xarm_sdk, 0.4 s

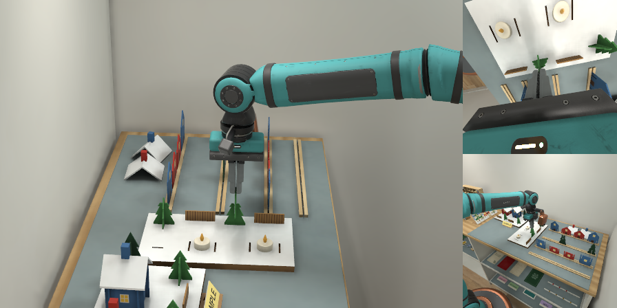R 576 -295 117, 0 0 -100, 97 -25 0, 2. Base. Camera 916 1109 893, -21 -88 -44, -98 22 2
arm.set_servo_cartesian([575.7, -294.6, 116.5, -179.9, 0.1, 75.3])
arm.set_gripper_position(18)
base.move(0.0, 0.0, 0.0)

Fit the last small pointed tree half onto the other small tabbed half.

arm.set_servo_cartesian([575.6, -294.4, 105.6, -179.9, 0.1, 75.2])
arm.set_gripper_position(0)
